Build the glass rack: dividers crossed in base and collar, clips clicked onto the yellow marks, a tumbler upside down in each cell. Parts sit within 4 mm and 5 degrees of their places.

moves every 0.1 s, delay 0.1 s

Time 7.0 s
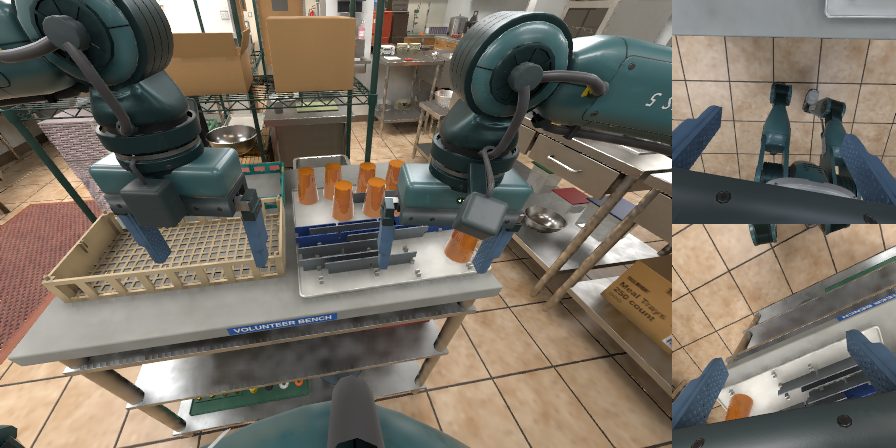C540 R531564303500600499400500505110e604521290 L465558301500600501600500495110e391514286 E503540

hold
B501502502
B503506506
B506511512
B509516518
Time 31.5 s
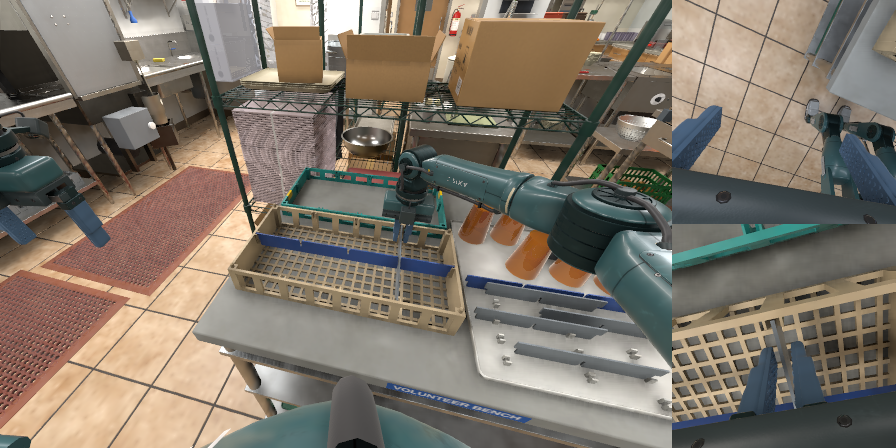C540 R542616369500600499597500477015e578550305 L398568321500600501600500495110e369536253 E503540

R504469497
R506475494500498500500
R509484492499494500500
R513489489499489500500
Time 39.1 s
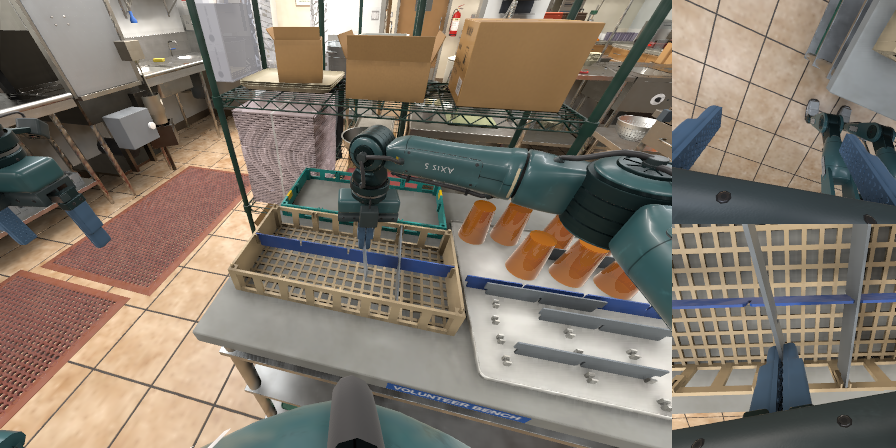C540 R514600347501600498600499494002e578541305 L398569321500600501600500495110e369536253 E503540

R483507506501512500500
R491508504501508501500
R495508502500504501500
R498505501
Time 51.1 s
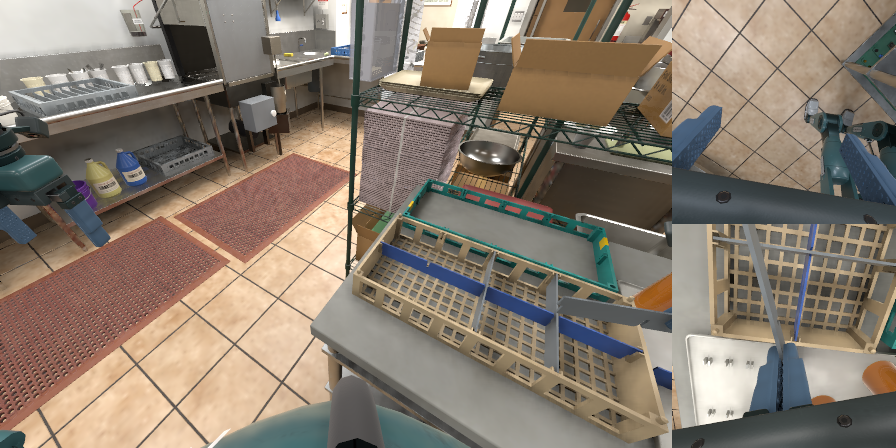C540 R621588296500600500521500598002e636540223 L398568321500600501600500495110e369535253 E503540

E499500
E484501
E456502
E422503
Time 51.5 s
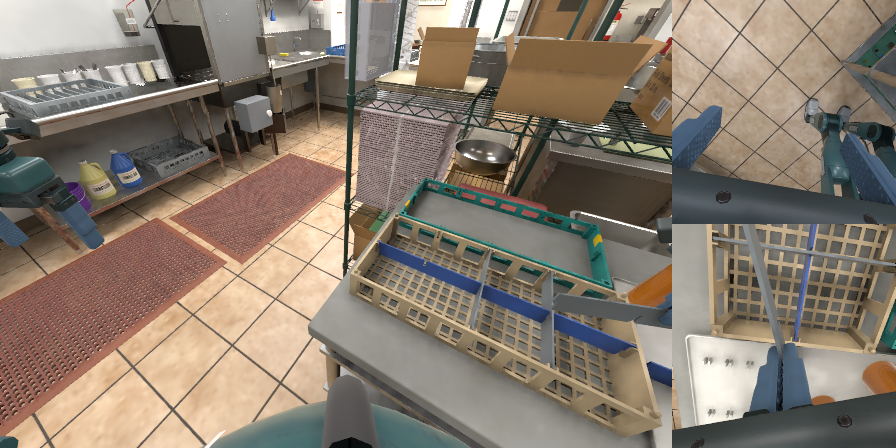C540 R619588300500600500518500598002e636540227 L395568317500600501600500498110e368535249 E501540

E394504
E380505
E384505
E405504
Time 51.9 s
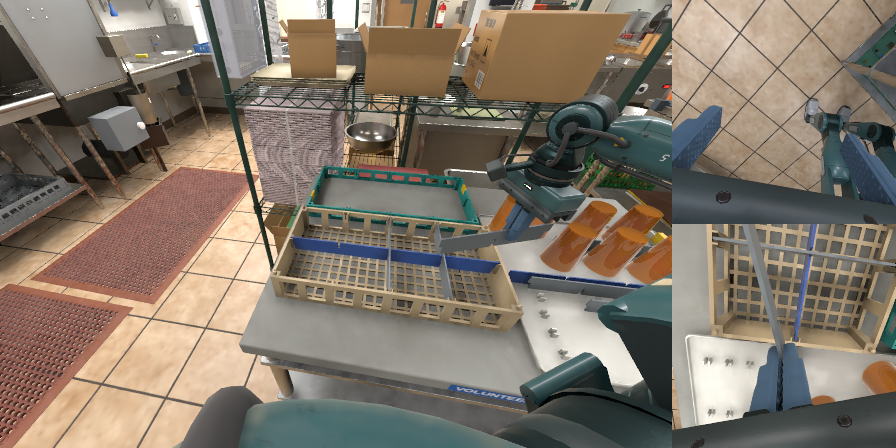C541 R577588343500600500474500597002e623539285 L367568264500600501591500541110e372535190 E476541

E440502
hold
hold
hold
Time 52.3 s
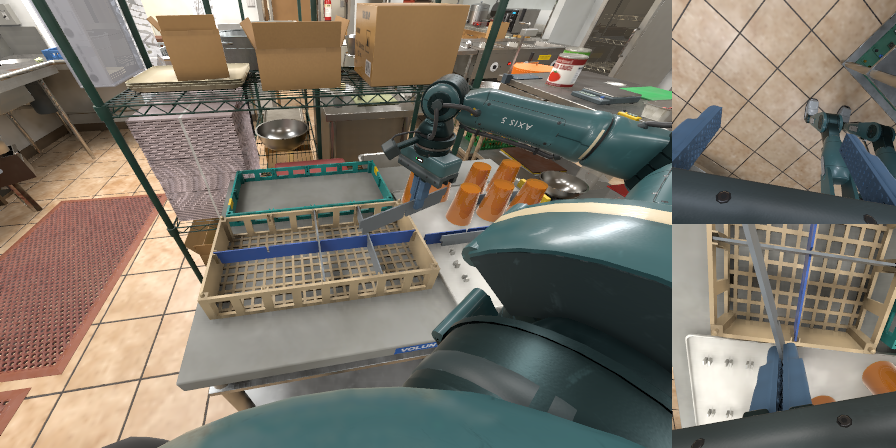C542 R543587359500600500450500586002e604539315 L362568227499600501577500563110e386535157 E461542

hold
hold
hold
R496500499500503500500
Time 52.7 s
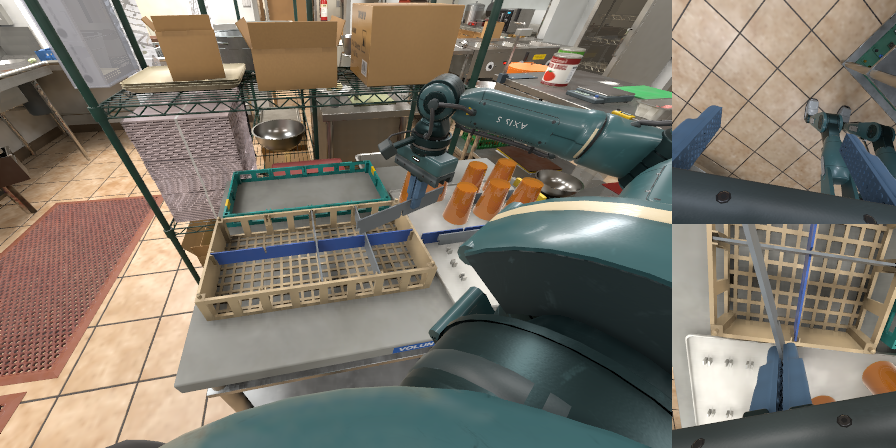C542 R543587360500600500449500586002e603539316 L362568226499600501577500564110e387535157 E460542

R492501498500506500500
R486502497500509500500
R480502497500513500500
R475503496500516500500
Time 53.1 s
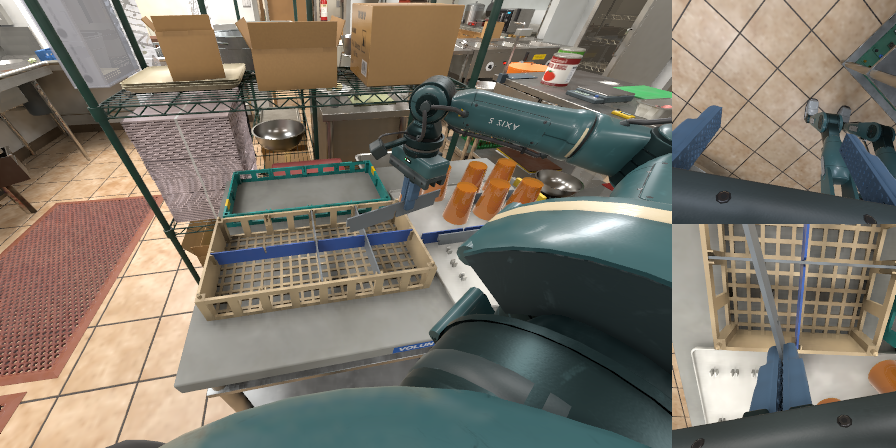C542 R538588359500600500459500591002e602539318 L362568226499600501577500564110e387535157 E460542

R473504495500518500500
R472504495500518501500
R472503495500518501500
R472503494500519500500
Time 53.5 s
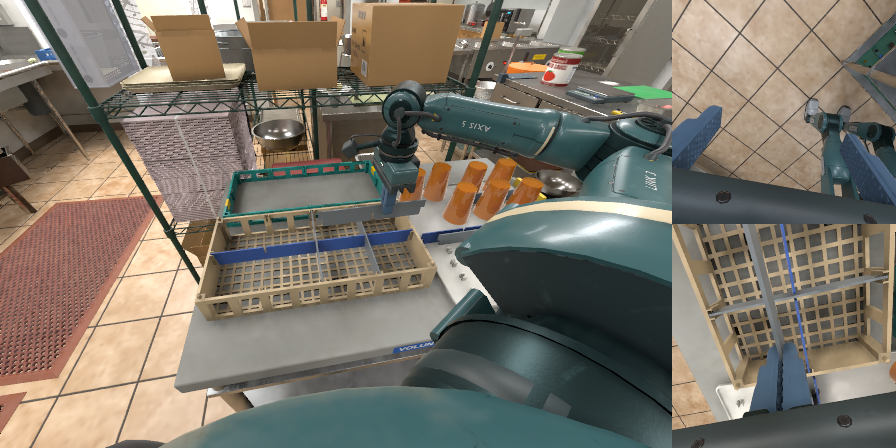C542 R526589357500600500484500599002e595540325 L362568226499600501577500564110e387535157 E460542

R472503494500519500500
R472503495500519500500
R472503495499519501500
R472504495499519501500
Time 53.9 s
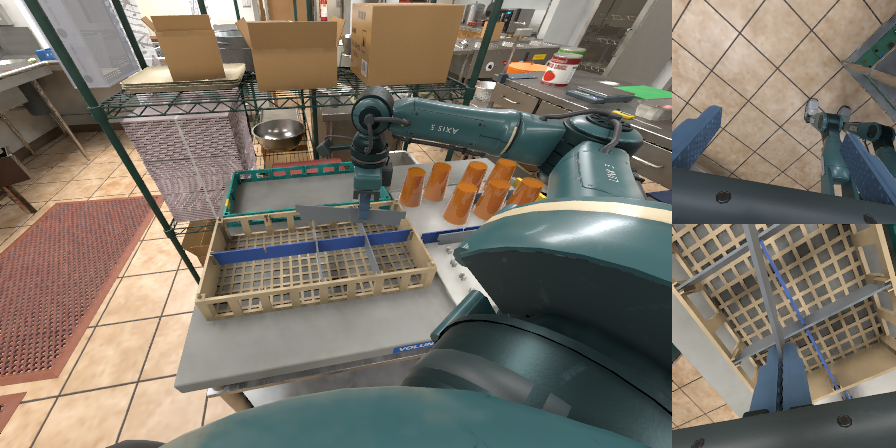C542 R514591354501600500513500599002e587542332 L362568226499600501577500564110e387535157 E460542

R472504495500519500500
R472503495500519500500
R472503495500519500500e477500512
R473503495500519500500e476499511
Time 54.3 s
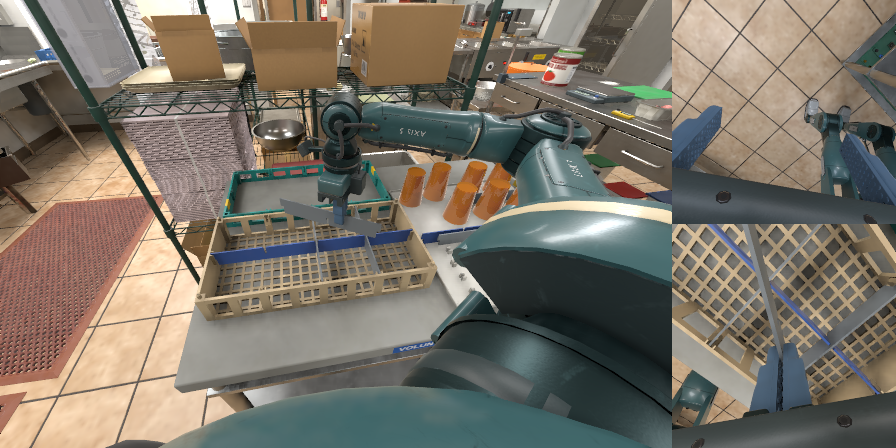C542 R502592352500600499541500591002e576543338 L362568226499600501577500564110e387535157 E460542

R472503495500519500500e476501510
R472504495500519500500e475503509
R472504494500519500500e475503508
R472504494500519501500e475503507
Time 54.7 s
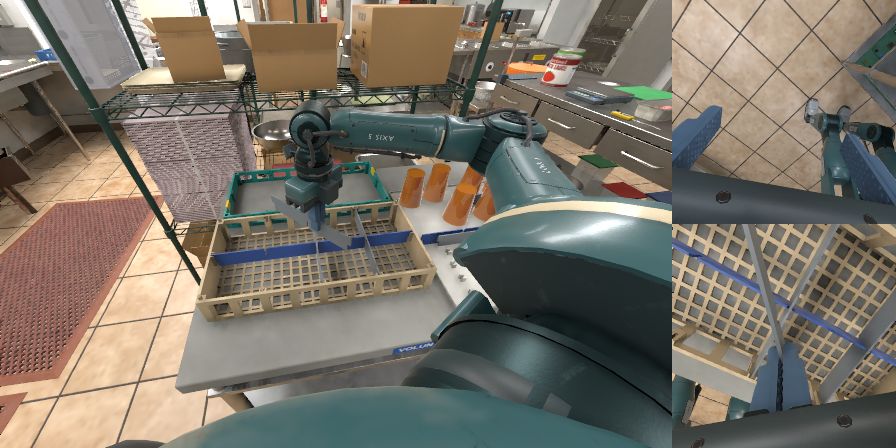C542 R490595350501600499565500576002e565545343 L362569226499600501577500564110e387535156 E460542

R472503495500519501500e474503506
R472502495500519500500e473502505
R472503495500519500500e472501504 Le500502500
R473504495500518500500
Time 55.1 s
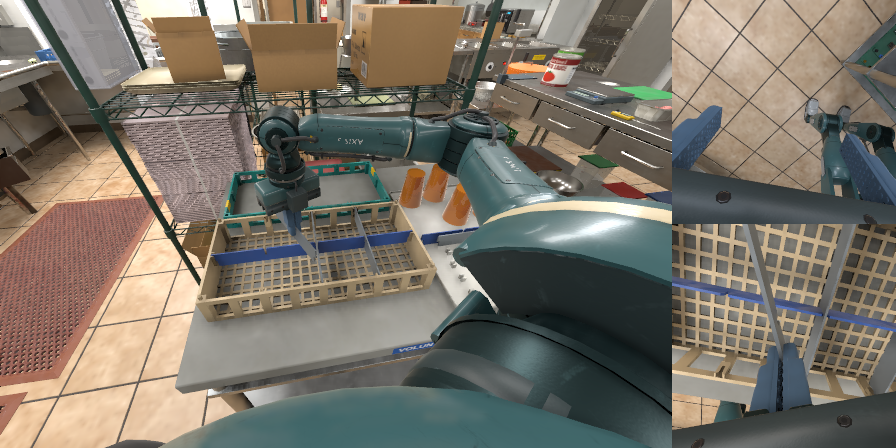C542 R477597347500600499584500554002e554546345 L362569226499600501577500564110e387535156 E460542

R474503495500517500500
R474504495500516500500
R475506495500515500500
R481507496500513500500
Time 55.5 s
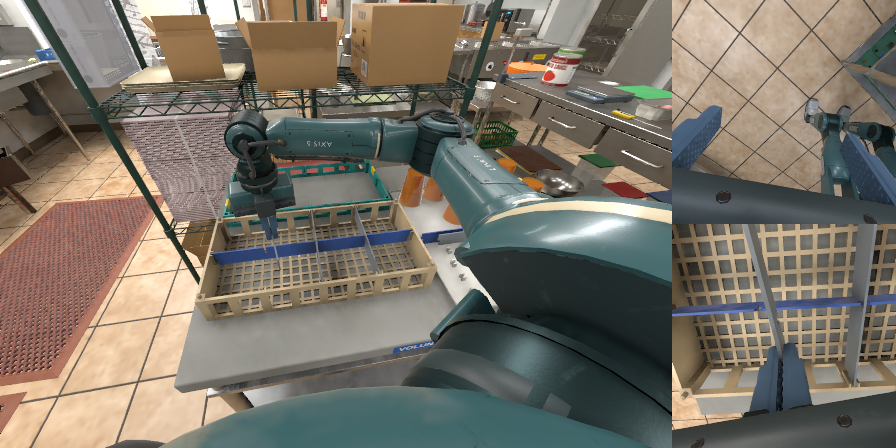C542 R466598345501600499595500531002e542546346 L362568226499600501577500564110e387535157 E460542

R487509497500511500500
R492511499500507501500
R495511500500503501500
R498507500
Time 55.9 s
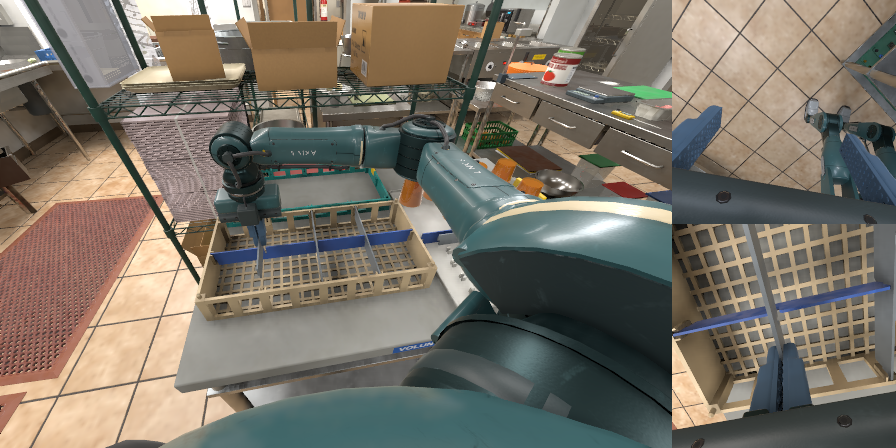C542 R461602344500600499598500517002e535548346 L362568226499600501577500564110e387535157 E460542

hold
hold
hold
hold
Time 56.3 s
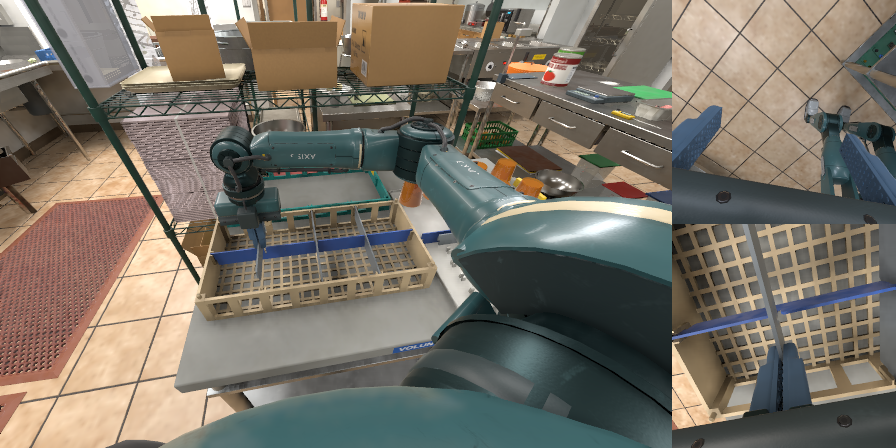C542 R460603344500600499599500517002e535549346 L362568226499600501577500564110e387535157 E460542

R501504499500500499500
R501509498
R501512499
R500513500501500500500
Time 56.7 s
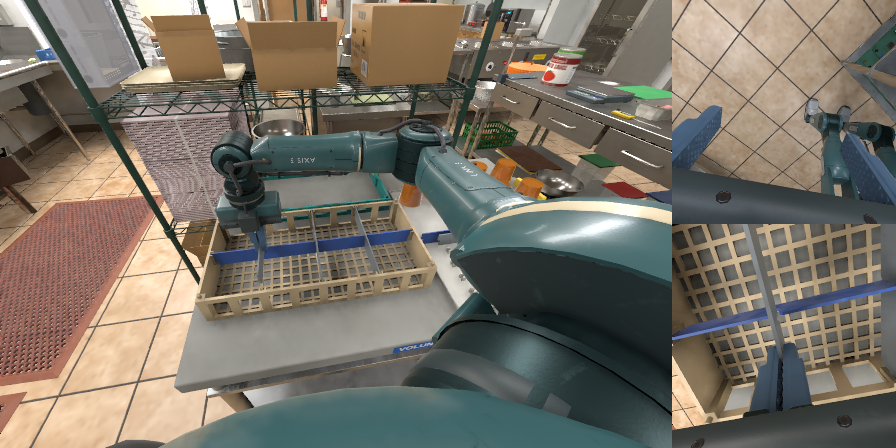C542 R461605344501600499599499517002e535549346 L362568226499600501577500564110e387535157 E460542

R500512500
R500510499
R500506500
hold
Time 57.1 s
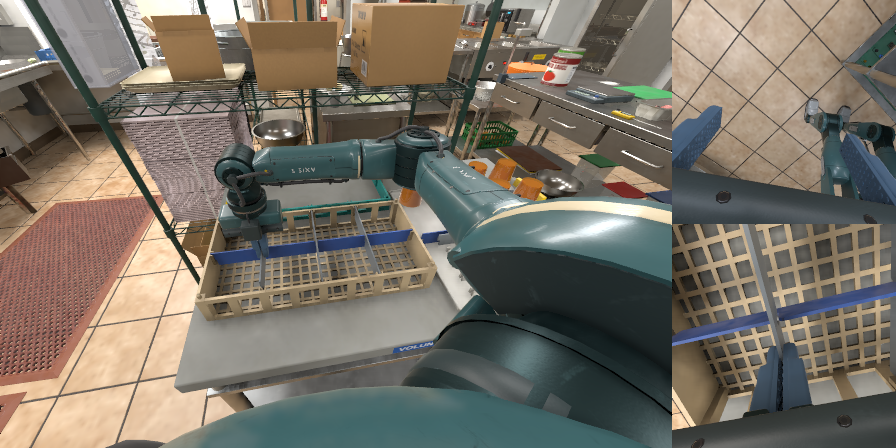C542 R461610343501600500599499517002e535551345 L362568226499600501577500564110e387535157 E460542

hold
hold
R500503500
R500507500499500500500
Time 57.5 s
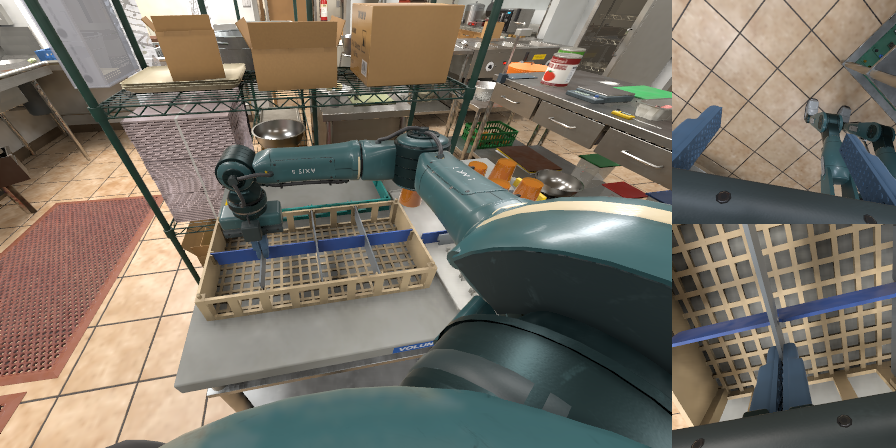C542 R461610344501600500599499517002e535552345 L362568226499600501577500564110e387535157 E460542

R500510500
R500511500
R500511500
R500511499
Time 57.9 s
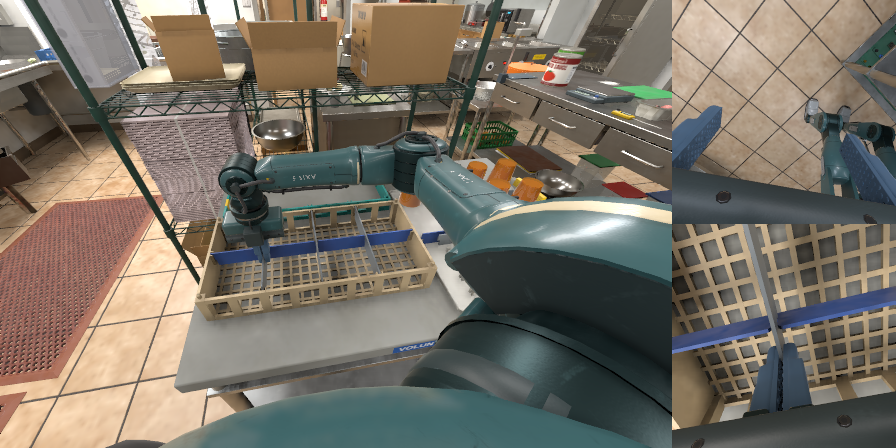C542 R461615344501600499599499517002e535553345 L362568226499600501577500564110e387535157 E460542

R500507500
hold
hold
hold
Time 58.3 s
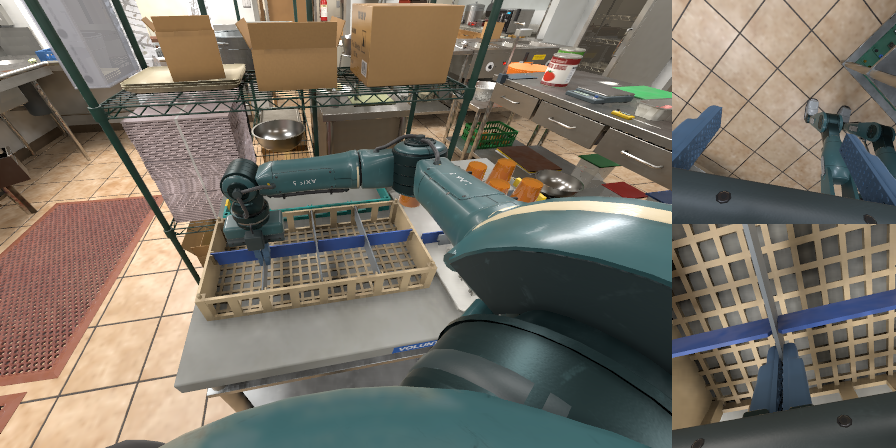C542 R460617344501600500599499517002e535555345 L362568226499600501577500564110e387535157 E460542

R500503500499500500513
hold
R500501500
hold
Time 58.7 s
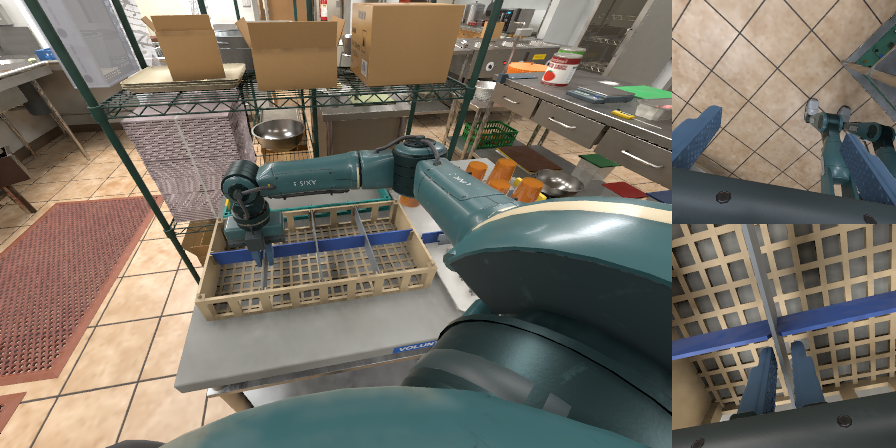C542 R461617344501600499599499517015e535555345 L362568226499600501577500564110e387535157 E460542

R500495500
R500488500
R501481502500500500517
R502475505
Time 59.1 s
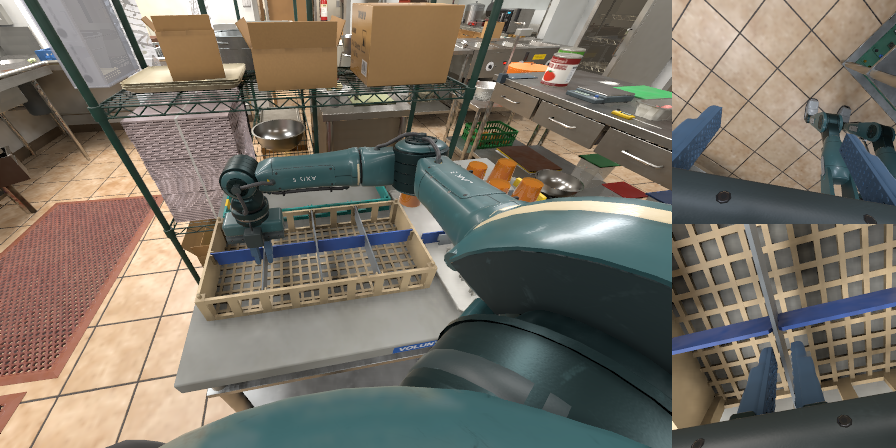C542 R461614344501600499599500517016e535554345 L362568226499600501577500564110e387535157 E460542

R503476507500498500500
R504483508500493500500
R504489510500488499500
R505489514500485500500
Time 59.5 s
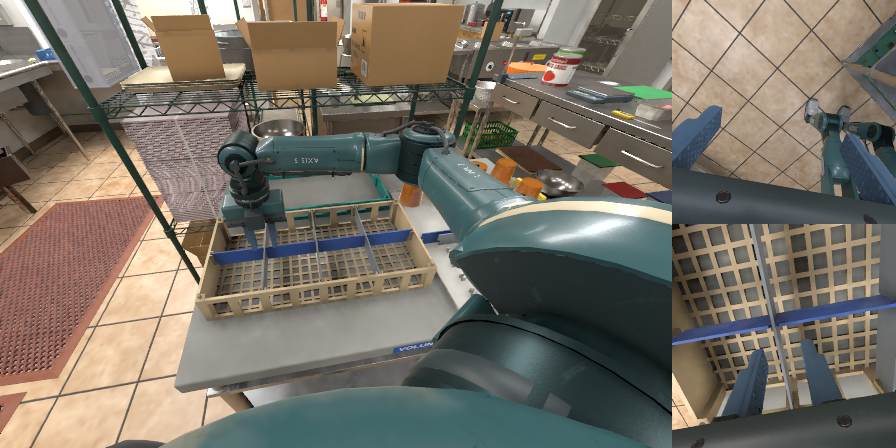C542 R462605347501600499597499524032e536550346 L362568226499600501577500564110e387535157 E460542

R506490517500483500500
R508493522500481500500
R510497525500481500500
R510500526501482500500
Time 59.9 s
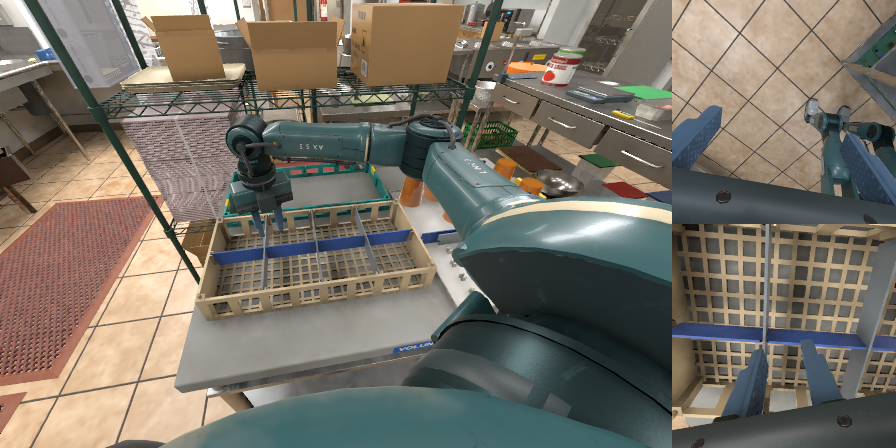C542 R465602355501600499587500549032e538548346 L362568226499600501577500564110e387535157 E460542

R510501525501481500500
R510502524500481500500
R509503524500481500500
R509503524500481500500
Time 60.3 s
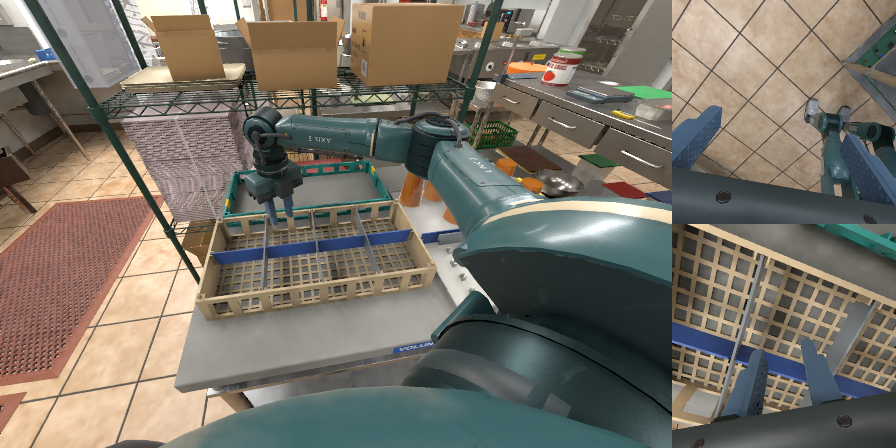C542 R469602366501600499570500571032e541547346 L362568226499600501577500564110e387535157 E460542

R509503523500481500500
R509503523501481500500
R508503523501481500500
R508502523500482500500
